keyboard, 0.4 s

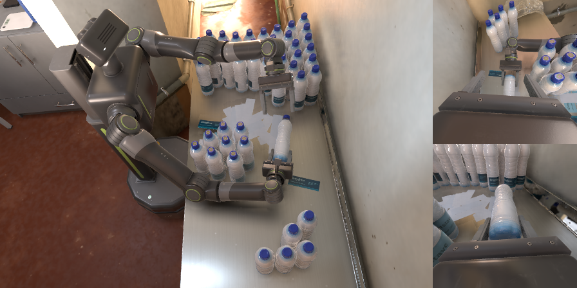R 111 1083 589, 25 33 91, 97 -9 -23, 59. L 97 859 639, 3 64 -77, -95 26 18, 87. Camera 1151, -12 85 51, 99 14 0

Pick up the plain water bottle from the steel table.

R> a20 f21 w14 q5 j2 x10
